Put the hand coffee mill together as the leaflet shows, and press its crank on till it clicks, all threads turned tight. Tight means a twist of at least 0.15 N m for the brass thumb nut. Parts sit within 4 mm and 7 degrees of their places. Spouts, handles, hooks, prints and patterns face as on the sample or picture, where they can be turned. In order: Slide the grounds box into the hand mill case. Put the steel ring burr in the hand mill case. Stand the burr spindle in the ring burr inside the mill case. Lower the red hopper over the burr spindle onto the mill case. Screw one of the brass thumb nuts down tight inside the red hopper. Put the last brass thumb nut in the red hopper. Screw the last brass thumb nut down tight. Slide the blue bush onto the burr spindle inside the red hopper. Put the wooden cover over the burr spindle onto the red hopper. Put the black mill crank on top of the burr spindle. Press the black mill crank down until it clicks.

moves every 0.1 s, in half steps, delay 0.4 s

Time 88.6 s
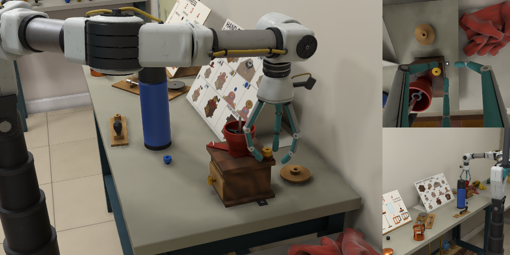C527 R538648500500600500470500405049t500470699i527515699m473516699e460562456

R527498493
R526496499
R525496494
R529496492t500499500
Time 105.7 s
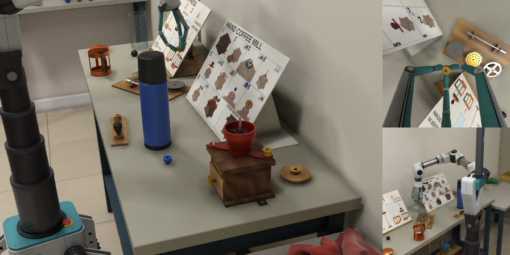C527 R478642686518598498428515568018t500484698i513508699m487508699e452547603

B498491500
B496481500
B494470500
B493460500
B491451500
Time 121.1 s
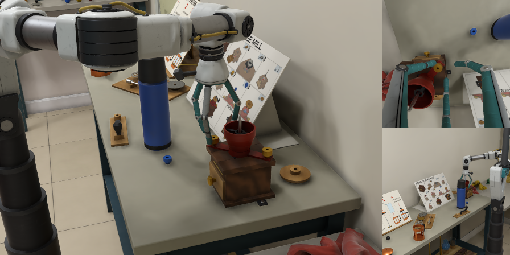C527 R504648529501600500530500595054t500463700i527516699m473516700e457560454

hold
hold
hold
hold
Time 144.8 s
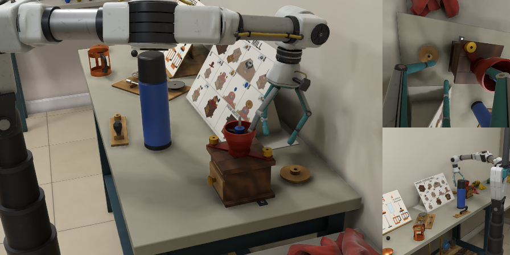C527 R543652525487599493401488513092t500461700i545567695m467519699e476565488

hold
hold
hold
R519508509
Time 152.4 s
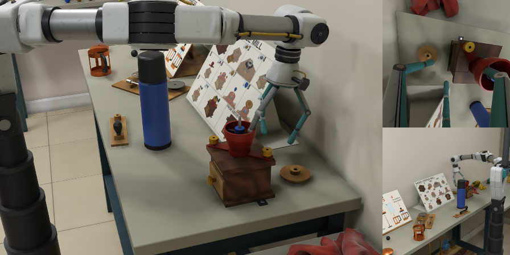C527 R542651525487599493401488511100t500453700i544562697m460523700e476564487

R489484522i494452501
R491484519500498497500i492456500m495503500
R493484515i492456498
R496486512i491461498
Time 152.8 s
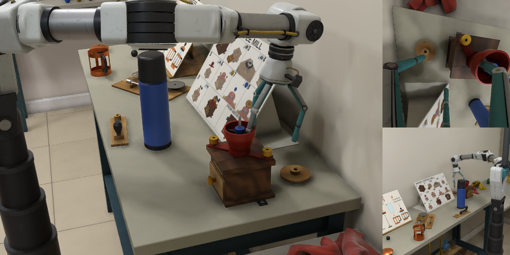C527 R538650528487599493402488512133t500426700i556544700m436537700e475563484

R500488510i491465498
Ri491469498
Ri492470498
Ri493472498
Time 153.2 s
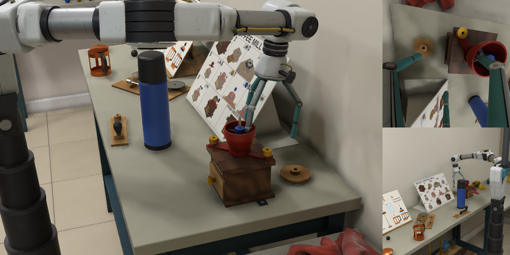C527 R535649530487599493402488514140t500422699i564531701m431540700e474562483

Ri493474498
Ri494476498
R507490500i494478498
R506482501i494480498
R506474501i494481499
R504470502i494484499
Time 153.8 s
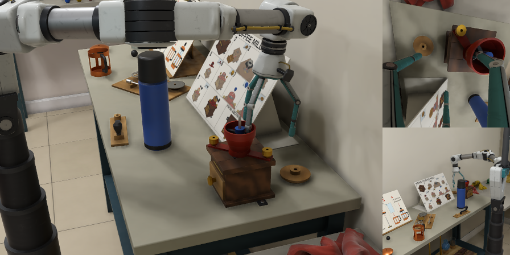C527 R535648531487599494402488514141t500422699i567527701m431540700e474561482

R503472500i494486500
Ri495489500
Ri496492501
Ri496494501
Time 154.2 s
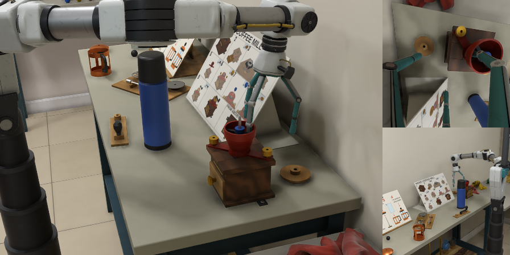C527 R535646531487599494402488513141t500422699i568526700m431540700e474561482

R501494502500498500500i497497501
Ri497498500
R498496501i498500500
R498494501i499501500
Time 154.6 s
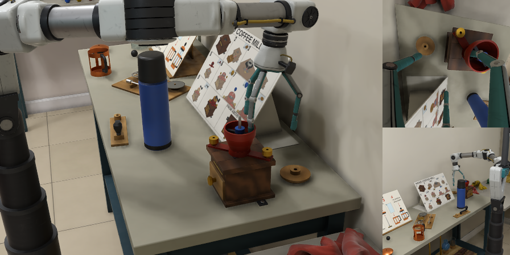C527 R536643531488599494401489512141t500422699i567526700m431540700e474559482

R498484501i499502500
R501472502i499504500
R504460502i500505500
R508452501i501508499
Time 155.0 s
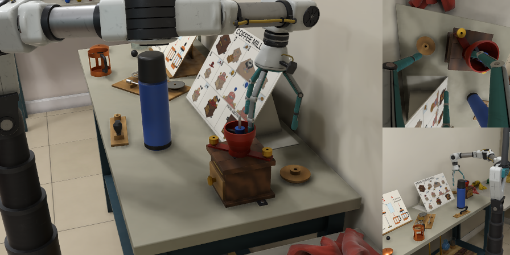C527 R536643531488599494401488512141t500422699i567529700m431540700e474559482

R513450501i502507499e503478518
R514454500e504482519
R509468499
hold
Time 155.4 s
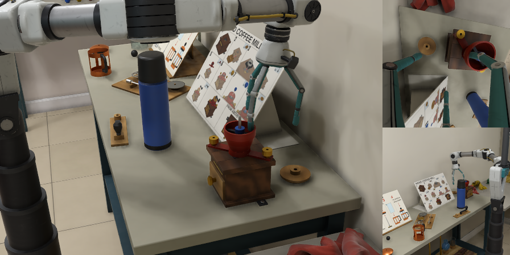C527 R537639531488599494401488512142t500422699i566534700m431540700e474558483

Ri501500500
R497496500
hold
hold
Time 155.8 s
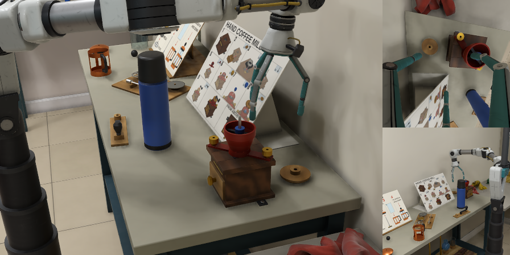C527 R540633531488599494401488512145t500422699i568539699m431540700e474555485

R509496496502498496500t500506500i494497500m504498499
R525496490504494495500t500512500i490494500m509495499
R546500482506488491500t500513500i489494500m510494500
R561506479508484487500t500513500i489494500m511493500
R564518477509484484500t500513500i489494500m511493500
R560532477507486485500t500512500i489494500m511494500
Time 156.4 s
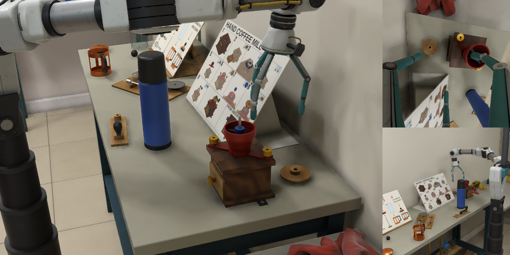C527 R541633531488599494401489511138t500426699i565537699m434538699e474555485

R545550481505488489500t500512500i489494500m511494500
R532562487503490490500t500512500i489494500m511494500
R518572495t500512500i490494500m511494500
R508576497t500512500i490494500m510494500
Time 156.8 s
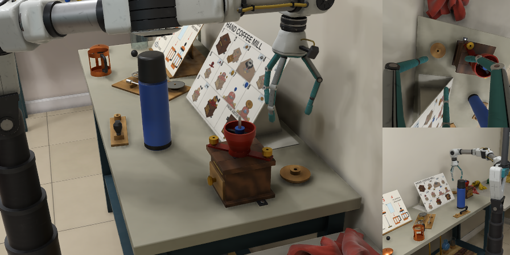C527 R549634528494600497400494504107t500442699i552530699m447530699e475556487

R502578499t500512500i490494500m510494500
R498580501t500512500i490494500m510494500
R497578502t500505500i491495500m510495500
R496574501t500503500i496498500m504498500
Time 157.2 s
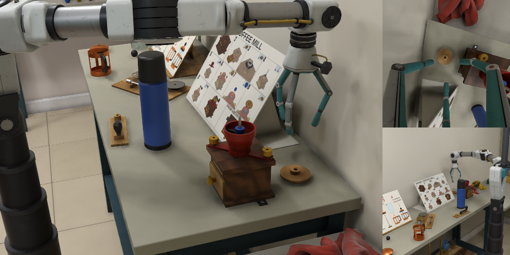C527 R557645525499600499400499497071t500460699i537521699m463522699e476563488

R496564501i500499500
R494554499t500510498i491494498m509495498
R496534501t500501500i499499500m501499500
Rt500505499i492496498m508495498
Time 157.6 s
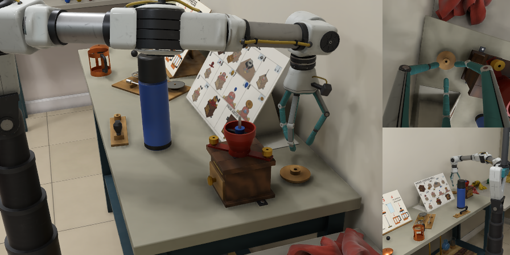C527 R558658525500600499400500497044t500472699i525514699m475515699e477569489

Rt500495501i504502501m497502501
Ri503502501
hold
hold
